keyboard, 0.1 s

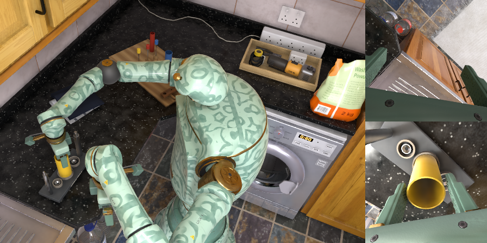R -347 1133 792, 0 100 0, -54 0 84, 56. L -127 961 524, 0 100 0, 15 0 -99, 110. Base. Camera 1256, 7 75 66, 100 -9 0

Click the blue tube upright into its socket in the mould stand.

R> d3 r16 w9
